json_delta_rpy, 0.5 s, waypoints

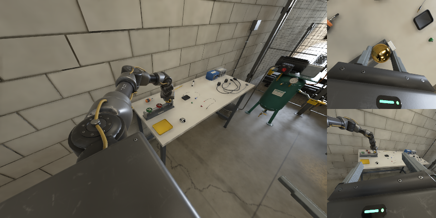R 413 -44 407, 31 95 -7, 88 -26 40, 110. L 588 680 88, 36 35 -87, 70 -71 1, 54. Camera 97 69 661, 44 61 -66, 81 -58 0

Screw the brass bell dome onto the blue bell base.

{"right": {"position": {"x": 1.8, "y": 0.4, "z": -0.6}, "rotation": {"roll": 0.0, "pitch": 0.1, "yaw": 0.0}}, "left": {"position": {"x": -0.2, "y": -0.7, "z": -0.4}, "rotation": {"roll": 0.3, "pitch": 0.2, "yaw": -62.3}, "grip": 0.58}}
